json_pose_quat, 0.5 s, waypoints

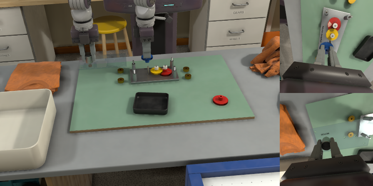R 420 -244 882, -1 0 -100, -11 99 0, 27. L 379 -24 868, 1 0 -100, 99 12 1, 15. Base. Camera 1485 22 1493, -80 -6 -59, -4 100 -5
{"right": {"position": [0.420, -0.244, 0.882], "rotation": [0.003, 0.054, -0.999, 0.000], "gripper": 0.027}, "left": {"position": [0.379, -0.024, 0.868], "rotation": [0.005, 0.665, 0.747, 0.002], "gripper": 0.015}, "base": [0.000, 0.000, 0.000]}

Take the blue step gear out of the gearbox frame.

{"right": {"position": [0.419, -0.244, 0.883], "rotation": [0.001, 0.054, -0.999, 0.000], "gripper": 0.018}, "left": {"position": [0.309, -0.042, 0.820], "rotation": [0.000, 0.665, 0.747, 0.001], "gripper": 0.010}}
